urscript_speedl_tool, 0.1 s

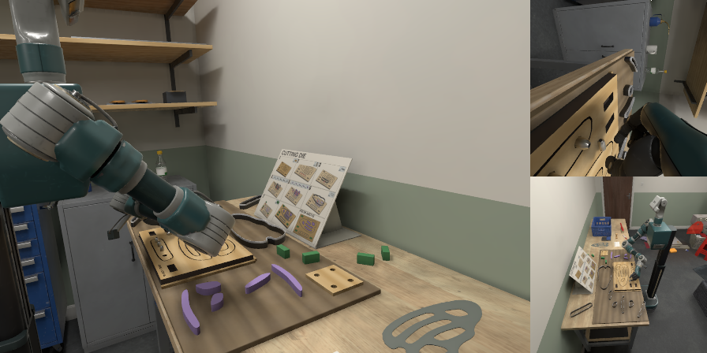R -340 350 1025, 61 64 47, -62 2 78, 10, tips 15 29 124, 15 64 125, 6 44 74, -10 40 66, -21 40 59. Base. Camera 416, -1 19 98, 100 5 0

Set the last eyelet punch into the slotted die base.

speedl(in_tool([0.016, 0.001, 0.013, -0.06, 0.02, 0.07]), a=5)
rq_move(224)
set_thumb([0.000, 0.000, 0.000])
set_index([0.000, 0.000, 0.000])
set_middle([0.000, 0.000, 0.000])
set_ring([0.000, 0.000, 0.000])
set_little([0.000, 0.000, 0.000])
set_base([0.000, 0.000, 0.00])
